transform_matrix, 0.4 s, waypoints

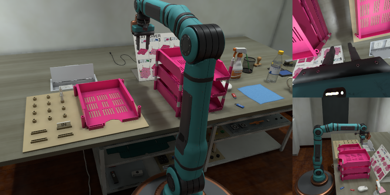R 647 -74 279, 0 -1 -100, 12 99 -1, 42. Camera -483 514 734, 75 -41 -52, -46 -89 4
matrix: -0.993 0.119 -0.003 0.647 0.119 0.993 -0.006 -0.074 0.002 -0.006 -1.000 0.279; gripper: 0.042

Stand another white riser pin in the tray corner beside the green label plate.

matrix: -0.993 0.120 0.000 0.666 0.120 0.993 0.002 0.086 0.000 0.002 -1.000 0.230
